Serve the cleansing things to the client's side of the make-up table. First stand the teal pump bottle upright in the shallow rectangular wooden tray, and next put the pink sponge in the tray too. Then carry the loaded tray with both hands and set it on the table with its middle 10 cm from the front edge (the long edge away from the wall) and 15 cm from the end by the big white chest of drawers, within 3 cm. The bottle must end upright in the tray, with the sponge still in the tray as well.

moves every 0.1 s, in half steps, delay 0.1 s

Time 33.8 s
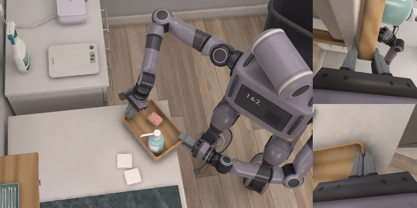C562 R490923460467591475440500580006e524864544 L545924437417501555499400500034e663928397

L498504500
hold
hold
L498500502500500500525
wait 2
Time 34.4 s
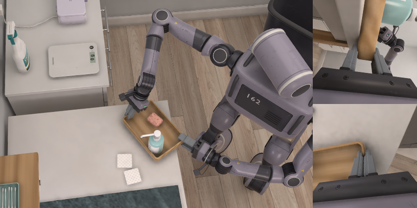C562 R490923460466591475440500580006e524864544 L545924437417500555500400500034e663928397

hold
L500502498
hold
L504500496
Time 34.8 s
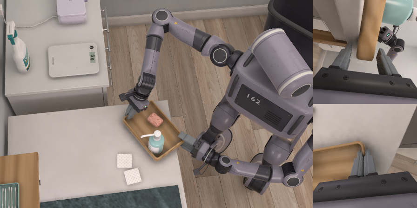C562 R490923460466591475440500580006e524864544 L545924437417500555500400500059e663928398

L521500486
R502502500 L542500472
R502500504500506500500 L561496458
R503500508500510500500 L572490453e572504477
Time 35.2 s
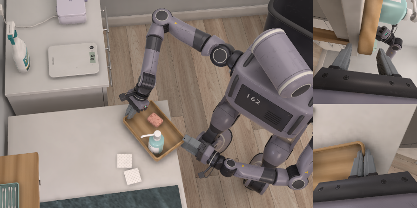C562 R491923460466591475441500581006e524864544 L554924431417500555500400500059e671928393

R503500514500516500500 L580480449e578498475
R504500518500520500500 L584472446e582490469
R508500517500522500500 L580468449500502502500e578484469
R508498519500526500500 L572468455e570482476
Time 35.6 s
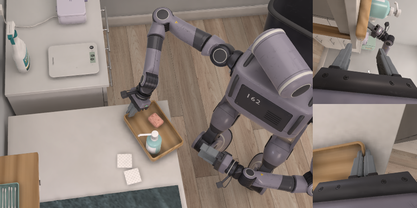C562 R492923464463591480452500588006e525863545 L571919419417500555500400500059e689926387

R510498521500528498500 L557472463e555484483
R512498521500528498500 L540480474e537488491
R514498517500524498500 L519492488e518494496
R513498515500522498500 L506498495e504498500
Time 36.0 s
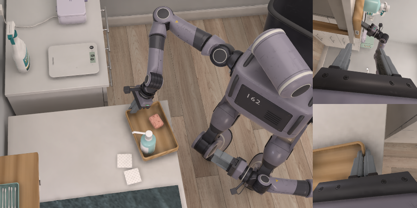C562 R495923468459591488471500596006e526862545 L580914413417500556500400500059e698923384

R511498513500520498500 L500500500e500500502
R509498509500516498500 Le498502502
R509498507500512498500
R507498505500510498500
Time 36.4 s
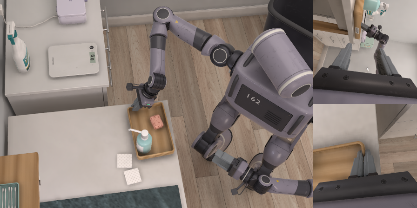C562 R497923471458591493483500599006e525862545 L580914413417500556500400500059e698924384

hold
hold
R500500500498502500500
hold
